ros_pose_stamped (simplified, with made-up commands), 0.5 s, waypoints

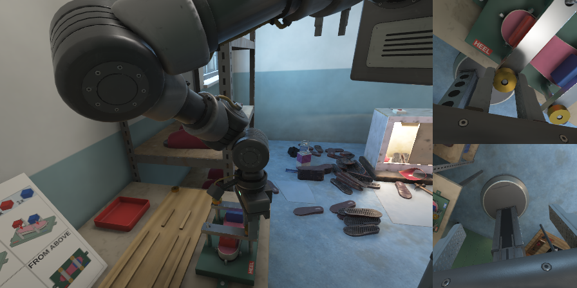R 377 -88 537, 0 0 -100, 0 -100 0, 110. L 181 388 99, 0 0 -100, 94 -33 0, 27. Base. Camera -138 632 488, 82 -43 -38, -48 -87 -6
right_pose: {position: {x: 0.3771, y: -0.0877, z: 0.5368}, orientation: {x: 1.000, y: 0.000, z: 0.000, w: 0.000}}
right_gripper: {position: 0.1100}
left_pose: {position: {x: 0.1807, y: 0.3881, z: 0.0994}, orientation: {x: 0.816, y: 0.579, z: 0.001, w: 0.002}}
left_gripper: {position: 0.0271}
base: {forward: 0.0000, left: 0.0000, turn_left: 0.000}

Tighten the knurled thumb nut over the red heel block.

right_pose: {position: {x: 0.3770, y: -0.0883, z: 0.5369}, orientation: {x: 1.000, y: -0.001, z: 0.000, w: 0.000}}
left_pose: {position: {x: 0.1806, y: 0.3871, z: 0.0992}, orientation: {x: 0.842, y: 0.539, z: 0.001, w: 0.002}}
left_gripper: {position: 0.0371}
